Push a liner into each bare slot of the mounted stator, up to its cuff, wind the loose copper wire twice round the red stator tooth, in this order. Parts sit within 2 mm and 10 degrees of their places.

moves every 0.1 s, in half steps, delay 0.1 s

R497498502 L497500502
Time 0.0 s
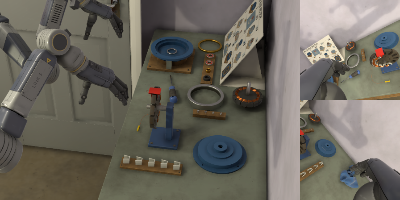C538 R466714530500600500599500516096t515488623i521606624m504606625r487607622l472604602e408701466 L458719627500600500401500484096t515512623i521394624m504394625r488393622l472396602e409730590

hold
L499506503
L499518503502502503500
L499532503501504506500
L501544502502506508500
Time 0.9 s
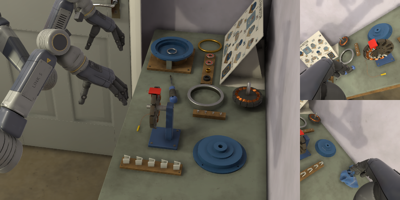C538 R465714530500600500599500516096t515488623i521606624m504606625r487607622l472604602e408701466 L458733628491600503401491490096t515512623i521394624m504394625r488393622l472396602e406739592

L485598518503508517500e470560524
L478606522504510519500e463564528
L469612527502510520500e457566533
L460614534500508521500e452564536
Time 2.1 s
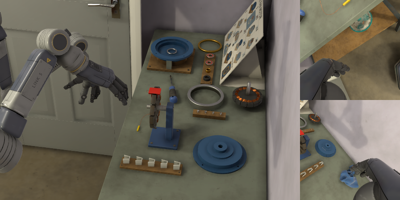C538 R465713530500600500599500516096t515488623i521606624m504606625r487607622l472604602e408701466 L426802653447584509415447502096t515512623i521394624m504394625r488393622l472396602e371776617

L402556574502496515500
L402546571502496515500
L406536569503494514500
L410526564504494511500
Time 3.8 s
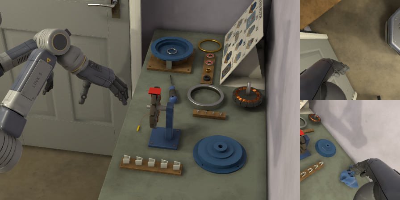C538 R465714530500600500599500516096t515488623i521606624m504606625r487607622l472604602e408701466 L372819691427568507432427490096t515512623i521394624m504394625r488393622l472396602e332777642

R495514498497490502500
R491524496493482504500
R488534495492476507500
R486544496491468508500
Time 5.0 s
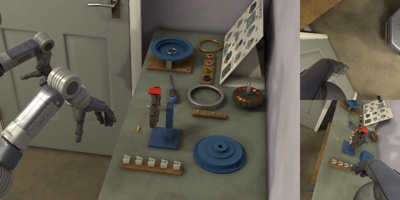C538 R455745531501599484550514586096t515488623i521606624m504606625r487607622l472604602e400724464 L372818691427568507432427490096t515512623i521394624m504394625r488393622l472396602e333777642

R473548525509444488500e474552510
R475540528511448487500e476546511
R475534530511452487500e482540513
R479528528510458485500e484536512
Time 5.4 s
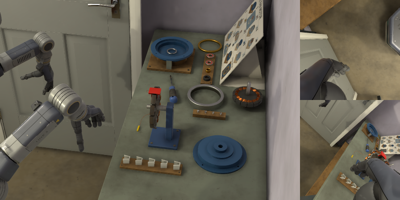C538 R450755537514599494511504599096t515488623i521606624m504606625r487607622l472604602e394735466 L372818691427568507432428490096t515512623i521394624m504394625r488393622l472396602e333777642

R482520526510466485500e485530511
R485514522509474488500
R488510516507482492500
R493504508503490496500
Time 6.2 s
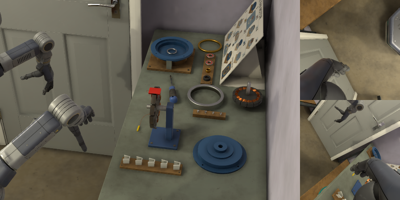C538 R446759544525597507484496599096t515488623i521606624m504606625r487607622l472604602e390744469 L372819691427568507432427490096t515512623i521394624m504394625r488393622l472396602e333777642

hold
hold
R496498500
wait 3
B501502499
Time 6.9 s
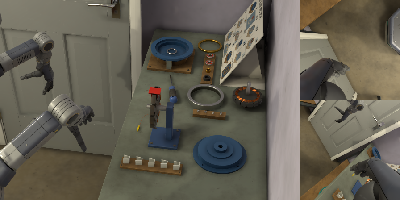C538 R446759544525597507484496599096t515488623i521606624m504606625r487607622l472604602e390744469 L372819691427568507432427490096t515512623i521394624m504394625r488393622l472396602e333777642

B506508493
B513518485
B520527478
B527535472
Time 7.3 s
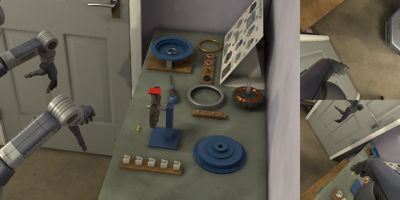C538 R447759545525597507487496599096t515488623i521606624m504606625r487607622l472604602e390744472 L378818695427568510431428491096t515512623i521394624m504394625r488393622l472396602e336777647

B532542466
B536547462
L500500500 B538550459
B539550458
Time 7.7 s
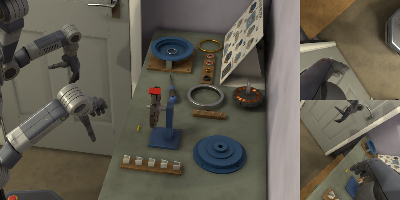C538 R455759556525597504498496600096t515488623i521606624m504606625r487607622l472604602e390744487 L402819712429568517431428499096t515512623i521394624m504394625r488393622l472396602e354777666

B538549459
B536547461
B532543465
B527536470
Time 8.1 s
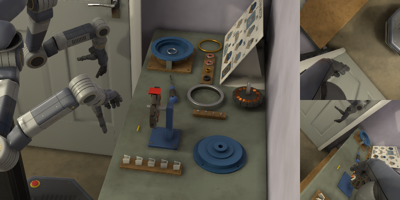C538 R465759566526597501510497599096t515488623i521606624m504606625r487607622l472604602e391744506 L432819727431568526432427508096t515512623i521394624m504394625r488393622l472396602e378777688

B522529476
B515520483
B508511491
hold
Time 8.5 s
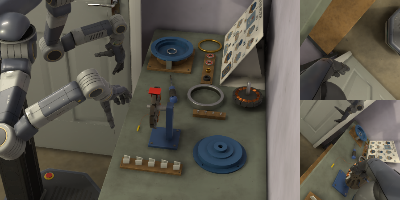C538 R471759571525597499517497598096t515488623i521606624m504606625r487607622l472604602e393744517 L449819734433568530432427512096t515512623i521394624m504394625r488393622l472396602e394777700

hold
hold
hold
hold
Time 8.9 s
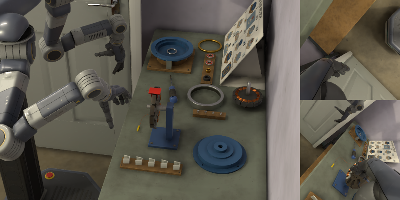C538 R470759570526597499517496598096t515488623i521606624m504606625r487607622l472604602e393744518 L448818733433568531432428512096t515512623i521394624m504394625r488393622l472396602e395777700

hold
hold
hold
hold
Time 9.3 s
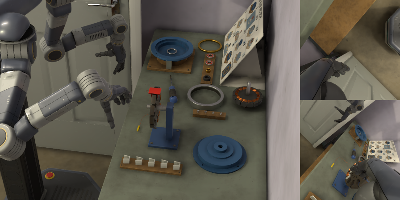C538 R471759570526597499517496598096t515488623i521606624m504606625r487607622l472604602e394744518 L449819734433568531432427512096t515512623i521394624m504394625r488393622l472396602e395777700

hold
R498504501 L498504501
R498518501e500518500 L498518501e500518500
R498534501e502534499 L498534501e502536499
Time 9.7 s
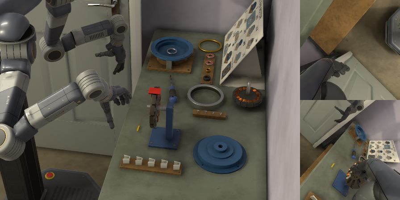C538 R471760570526597499517496598096t515488623i521606624m504606625r487607622l472604602e393744518 L449819734433568531432428512096t515512623i521394624m504394625r488393622l472396602e395777700

R498544501e500544500 L498546501e500544500
R498546501e499546503 L500548500e500542500
R498542501e501544502 L497542499e500542500
R498530501e504534495 L497528499e502540499
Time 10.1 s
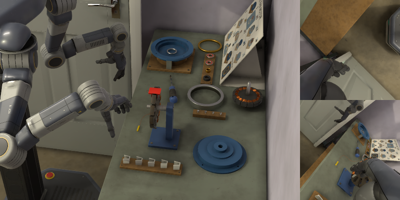C538 R471770570526597499517496598096t515488623i521606624m504606625r487607622l472604602e393753518 L449830734433568531432427512096t515512623i521394624m504394625r488393622l472396602e395786700

Re504516495 L498512501e503524501
hold
hold
hold
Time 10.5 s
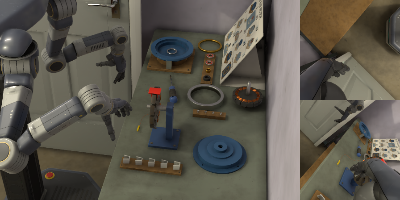C538 R471773570526597499517497598096t515488623i521606624m504606625r487607622l472604602e394757518 L449832734433568531432427512096t515512623i521394624m504394625r488393622l472396602e395791700

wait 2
Ri499500500m500493500r500499500
Ri497500500m500467494r500480501l501492504
Ri495500500m501445473r501448487l503463506
Rm502450457r502438457l507439486
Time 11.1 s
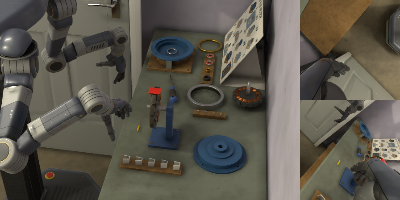C538 R471773570526597499517496598091t515488623i519606624m504582622r487592623l473598605e394757518 L448832734433568531432427512096t515512623i521394624m504394625r488393622l472396602e395791700

Ri497500500m502474462r502460448l506448460
Rr502488462l504475456
Rm500498493r501499488l500497475
Rm500500494r500500498l500500492
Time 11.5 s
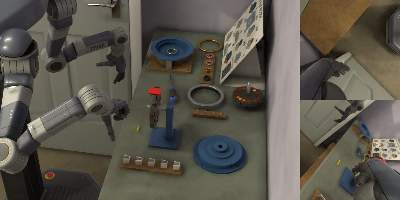C538 R471773570526597499517496598072t515488623i515605624m506544579r490540569l479538567e394757518 L448832734433568531432427512096t515512623i521394624m504394625r488393622l472396602e395791700

R498502501t500504501i500492501r500500497l500501495
R503516501t500512501i500484501
R506532499t500513501i500485501
R512550498t500513500i500487500
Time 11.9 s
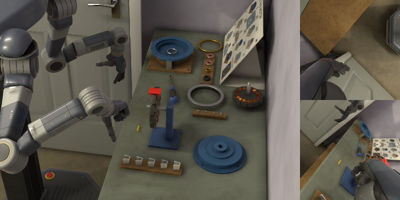C538 R471775570526597499517496598057t515496624i515592625m506544574r490540566l478539560e394758518 L448832734433568531432427512096t515512623i521394624m504394625r488393622l472396602e395791700

R518564499t500512500i500487500
R520570498t500513500i500488500e495526519
R518572499499500498500t500512500i500495500e495524519
R513568499t500510500i500495500
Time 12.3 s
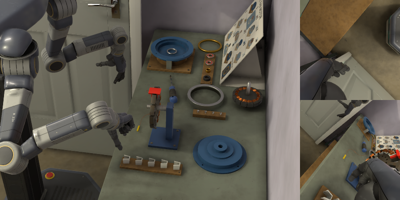C538 R476790570526597499517496598034t515512624i515577625m506544574r490540566l478539560e393764522 L449832734433568531432427512096t515512623i521394624m504394625r488393622l472396602e395791700

R509558500t500504499i500493499
R504544500t502521496i503475494m500500498r500501498l501500498
R500530500t500499500i500499500m500499500r500501500l501500500
R498514501t501516497i501488497m500500499r500500499l500500499
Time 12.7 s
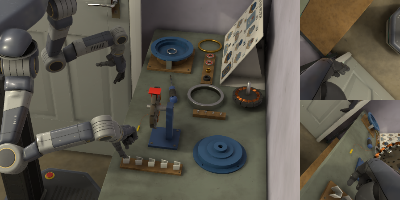C538 R478802569526597499517497598010t516527623i517561623m506544573r490541565l479539559e391769526 L448832734433568531432427512096t515512623i521394624m504394625r488393622l472396602e395791700

Rt499492502i498512503m500500501r500500501l500500501
Rt499494501m500500501
hold
hold
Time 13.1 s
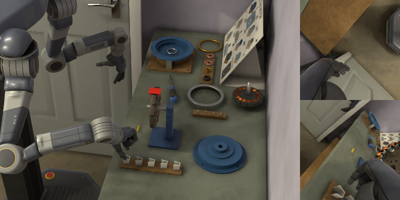C538 R478803570526596499517497598020t515522624i515571626m506543574r490541566l479539559e391770527 L448832734433568531432427512096t515512623i521394624m504394625r488393622l472396602e395791700

hold
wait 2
R499516498t500505500i500495500
R499530498t500513500i500487500
R497528499i501486500
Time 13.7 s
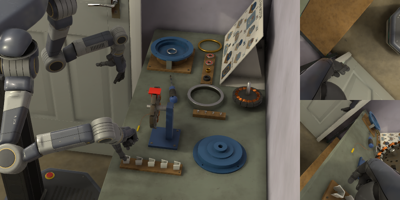C538 R478804569526596499517497598021t515522624i515572626m506543574r490541566l479539560e390770528 L448832734433568531432427512096t515512623i521394624m504394625r488393622l472396602e395791700

R498518501t500510500i500493499
R498508501t500498500i500497499
Rt501502499i501493498m500500499r500500499l500500499
Rt501504498i501492498m500500497r500500497l500500497
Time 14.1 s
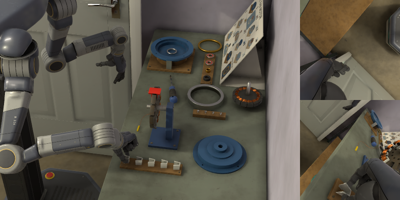C538 R478809569526596499517497598007t514531625i515561626m506543574r490541566l479539560e390772529 L448832734433568531432427512096t515512623i521394624m504394625r488393622l472396602e395791700

Rt501506498i501494499
Rt501507498m500500497r500500497l501500497
R498498501t501506499m500500497r500500497
R498488501m500500497l500501498
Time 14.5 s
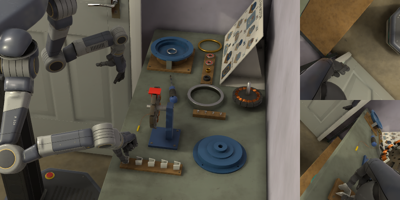C538 R478809569526596499517497598006t515530624i516559626m506544571r490540563l479539557e389772529 L448832734433568531432427512096t515512623i521394624m504394625r488393622l472396602e395791700

R499476498
R499462498m500500497r499501498l500501498e508482482
R497454504499500498500
R499456510492494486500
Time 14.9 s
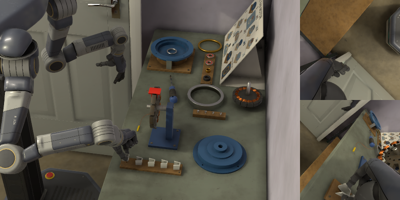C538 R478804569526596499517497598006t515530624i516559626m506544568r490541560l479540554e390770527 L448832734433568531432427512096t515512623i521394624m504394625r488393622l472396602e395791700

R501466518482486471500
R502478529472482458500
R504486539468478451500
R504492544466476448500
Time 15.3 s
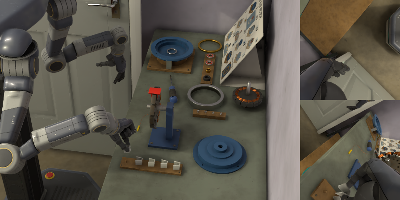C538 R479796572545589490509507599006t515530624i516559626m506544566r490541559l478541553e388770527 L448832734433568531432427512096t515512623i521394624m504394625r488393622l472396602e395791700

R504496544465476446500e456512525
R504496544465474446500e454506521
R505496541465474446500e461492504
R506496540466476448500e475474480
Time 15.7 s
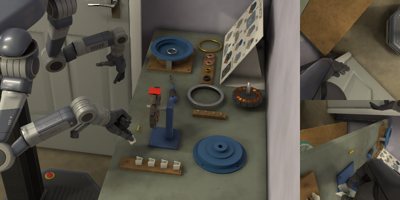C538 R481794582578559482498531595006t515530624i516559626m506544566r490541559l478541553e379773532 L448832734433568531432427512096t515512623i521394624m504394625r488393622l472396602e395791700

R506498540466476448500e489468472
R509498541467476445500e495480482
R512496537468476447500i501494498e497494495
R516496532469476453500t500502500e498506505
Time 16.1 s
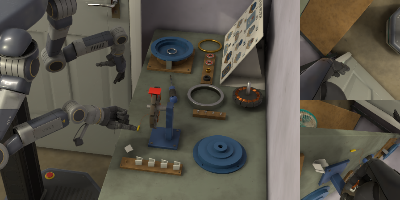C538 R484792591597519488500555583000t516535623i516555625m506544566r490541559l478541553e376768529 L448832734433568531432427512096t515512623i521394624m504394625r488393622l472396602e395791700

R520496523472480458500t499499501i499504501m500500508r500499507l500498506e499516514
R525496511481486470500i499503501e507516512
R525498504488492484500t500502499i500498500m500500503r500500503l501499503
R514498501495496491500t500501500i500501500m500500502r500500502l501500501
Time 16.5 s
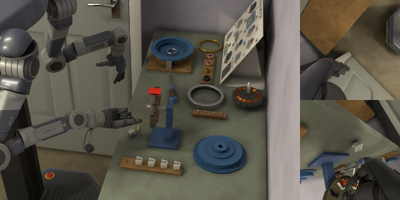C538 R489790597599487502508569572000t515535624i516556625m507543573r490540564l478539558e376771531 L448832734433568531432427512096t515512623i521394624m504394625r488393622l472396602e395791700

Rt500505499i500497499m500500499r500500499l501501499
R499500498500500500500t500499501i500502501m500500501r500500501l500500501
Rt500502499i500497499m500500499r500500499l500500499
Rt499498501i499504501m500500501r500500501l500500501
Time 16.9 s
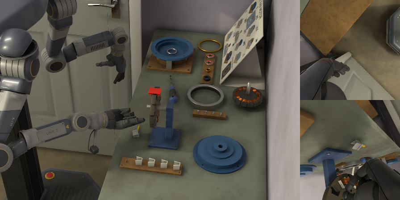C538 R491790597599484504509571570000t515538623i516554624m507543573r490540565l479539558e378772531 L448832734433568531432427512096t515512623i521394624m504394625r488393622l472396602e395791700

Rt499498501i499505501
R486500503504500503500t500489501i499513501
R468502509509502508500t500482500i499519500
R462508514520506519500t500482500i499518500
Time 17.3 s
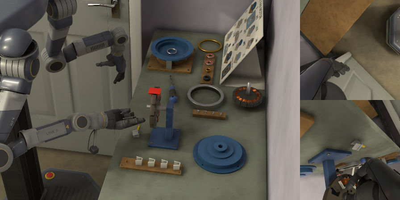C538 R490790597599485504508570571003t515534624i516560625m507544574r490540566l479539559e377771531 L449832734433568531432427512096t515512623i521394624m504394625r488393622l472396602e395791700

R469516518530508529500
R479518519538510536500t500495500i500504500e517492486
R486520520543512540500
R490520519543512540500
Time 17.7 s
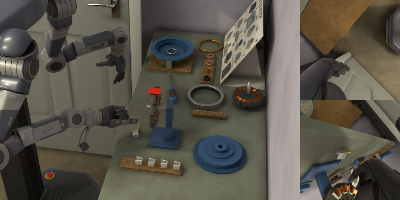C538 R484794600600505497500554584029t515517624i515577625m507544574r490540566l479539559e376770531 L448832734433568531432428512096t515512623i521394624m504394625r488393622l472396602e395791700

R493518520543510540500
R492518518543510540500
R491520517543512540500
R492524514541512536500
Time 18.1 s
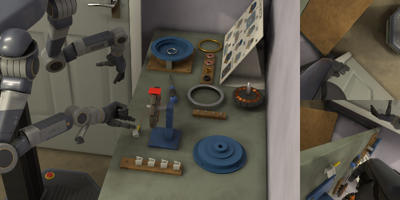C538 R482800605593537496495523597029t515516624i515577625m507544574r490540566l479539559e383769527 L448832734433568531432427512096t515512623i521394624m504394625r488393622l472396602e395791700

R492528514537510532500
R493528508527506524500
R495528503518504515500
R497522502508502507500
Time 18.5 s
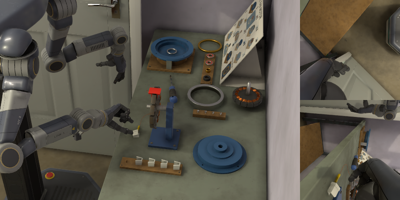C538 R480806608581559502500496600029t515516624i515577625m507544574r490540566l479539559e388766524 L448832734433568531432427512096t515512623i521394624m504394625r488393622l472396602e395791700

R497510502
hold
R498498501500500500500
Rt500503500i500499500
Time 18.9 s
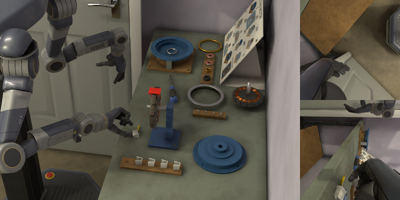C538 R479810608579562504502492600029t515516624i515577625m507544574r490540566l479539559e389766524 L448832734433568531432427512096t515512623i521394624m504394625r488393622l472396602e395791700

R503508501t500511500i500491500
R509520500t500513500i500488500
R511524499t500512500i500488500
R509520500t501511500i501488500
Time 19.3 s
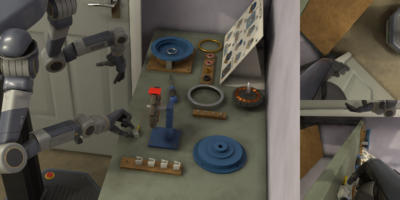C538 R481813608579562504502492600014t515527625i515568626m507543574r490540566l479539559e390766524 L448832734433568531432427512096t515512623i521394624m504394625r488393622l472396602e395791700

R504510500t500503499i500496499
R500504500t502506497i501492497m500500497r500500497l500500498
Rt502508497l501500497
Rt502509498i501490498m500500497r500500497
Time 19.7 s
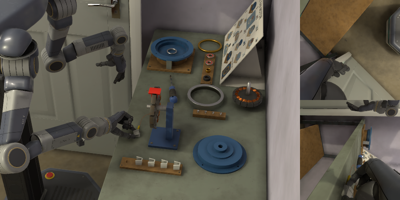C538 R482814608579562504502492600010t514530624i515564625m507544572r490540564l478539558e392766524 L448832734433568531432428512096t515512623i521394624m504394625r488393622l472396602e395791700

Rm500500497r500500497l501501497
Rm500500497
R492492491m500500497r500500497l500500498
R482476476m500500497r500501497l500500498
